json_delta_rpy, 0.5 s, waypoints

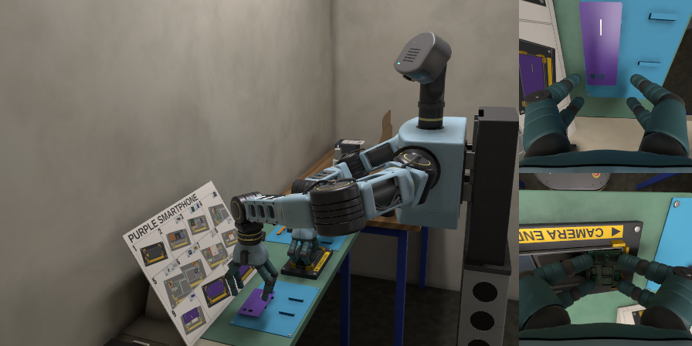R 382 74 820, 0 17 -99, 1 99 17, 27, tips 19 -21 109, 19 22 109, -19 22 109, -19 -21 109. L 427 342 874, 0 0 -100, -100 -4 0, 63, tips 19 40 131, 19 -40 131, -19 -40 131, -19 40 131. Base. Camera -43 1345 1512, 38 -88 -29, -92 -39 -4

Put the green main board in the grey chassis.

{"right": {"position": {"x": 0.6, "y": 0.0, "z": -1.9}, "rotation": {"roll": 0.3, "pitch": 0.0, "yaw": 0.0}, "grip": 0.27, "thumb": {"thumb_x": 0.0, "thumb_y": -2.6, "thumb_z": 0.1}, "index": {"index_x": 0.0, "index_y": 2.6, "index_z": 0.0}, "middle": {"middle_x": 0.0, "middle_y": 2.5, "middle_z": 0.0}, "ring": {"ring_x": 0.0, "ring_y": -2.6, "ring_z": 0.0}}, "left": {"position": {"x": 0.1, "y": 0.2, "z": -0.1}, "thumb": {"thumb_x": 0.0, "thumb_y": -0.5, "thumb_z": 0.0}, "index": {"index_x": 0.0, "index_y": 0.4, "index_z": 0.0}, "middle": {"middle_x": 0.0, "middle_y": 0.4, "middle_z": -0.1}, "ring": {"ring_x": 0.0, "ring_y": -0.4, "ring_z": 0.0}}, "base": {"forward": -0.1, "left": -0.2, "turn_left": 0.0}}
